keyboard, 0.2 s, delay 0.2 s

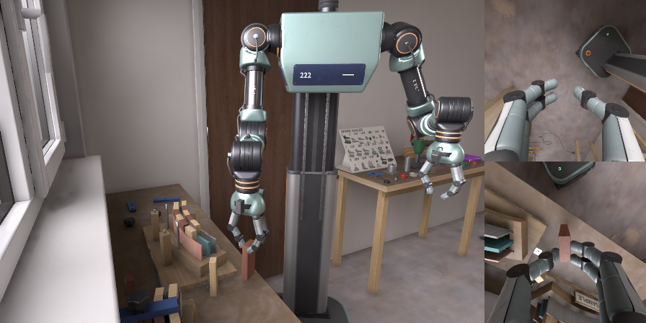R 11 397 697, 0 100 0, 87 0 -49, 11, tips 0 -15 145, 12 14 146, -12 13 146. L 567 303 825, -1 100 0, -61 -1 80, 23, tips 0 21 145, 12 -19 146, -12 -19 146. Base. Camera 1320, 0 25 97, 100 1 0

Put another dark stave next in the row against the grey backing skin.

R> a26 r33 w20 q14 x11
